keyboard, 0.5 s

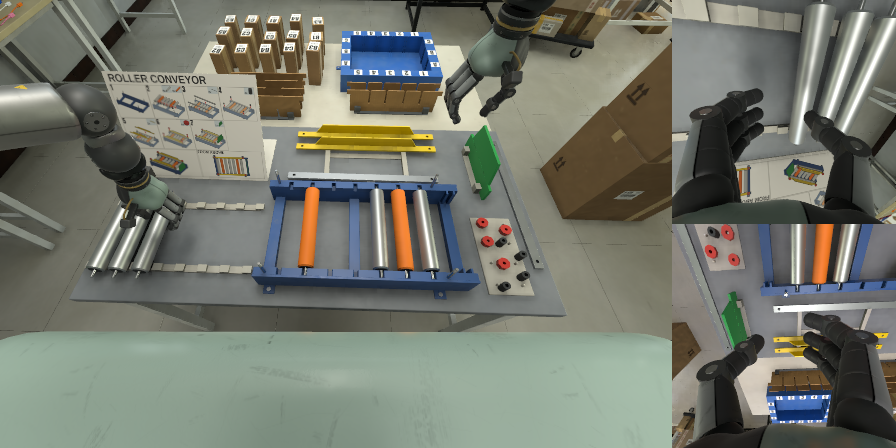R 283 361 485, 0 100 1, -100 0 0, 45, tips 0 -32 145, 23 31 146, 0 31 146, -23 31 146. L -447 571 349, -22 98 1, -98 -22 3, 47, tips 0 33 145, 23 -32 147, 0 -32 147, -23 -32 147. Base. Head 0 60. Camera 679, 0 87 50, 100 0 0

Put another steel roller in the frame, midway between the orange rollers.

L> a37 f25 w1 j1
